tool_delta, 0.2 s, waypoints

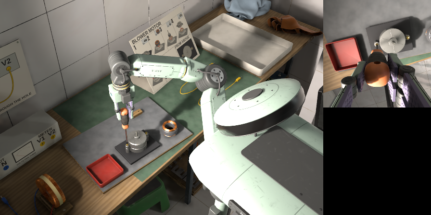R -144 1038 1031, 0 100 1, 89 -1 45, 31. Base. Camera 2148, 0 70 72, 100 0 0

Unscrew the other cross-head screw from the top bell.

R500499499499500557491
